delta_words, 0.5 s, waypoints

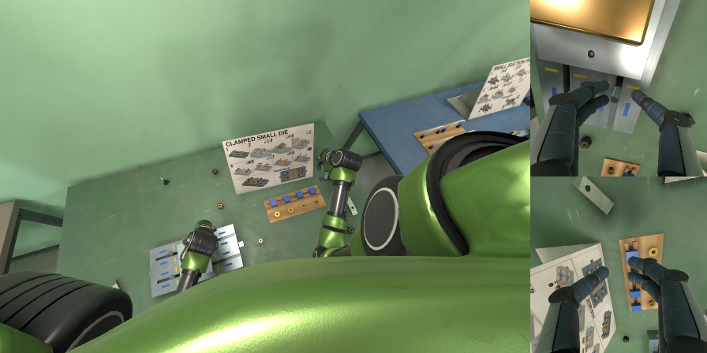R 259 786 397, 0 100 0, 25 0 -97, 26, tips 0 -22 145, 12 21 147, -12 21 146. L -231 864 111, -2 99 -10, -40 8 91, 31, tips 0 27 147, 12 -21 147, -12 -21 146. Base. Camera 938, 0 90 43, 100 0 0

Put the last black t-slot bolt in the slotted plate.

R right 0 open 1t500499501i500501500m500500500 L left 33 up 72 away 34 ccw 8 close 1t500497499i500498500m500498500 B500500500
